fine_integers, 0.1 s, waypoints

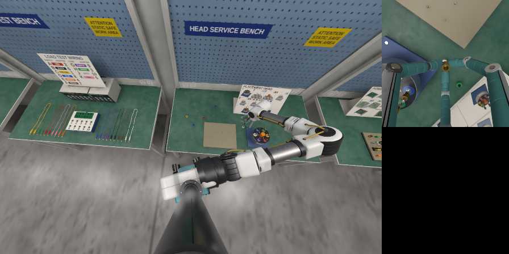R 316 -588 155, 1 0 -100, 96 -26 1, 10, tips 0 -11 199, 11 6 200, -9 6 199. Base. Camera 28 -28 1179, 35 -9 -93, -26 -96 -1
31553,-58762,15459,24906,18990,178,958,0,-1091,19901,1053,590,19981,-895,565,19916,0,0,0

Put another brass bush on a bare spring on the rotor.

23832,-64392,17075,24876,19058,172,0,0,-353,19635,-106,-170,19554,140,107,19528,52,-42,4
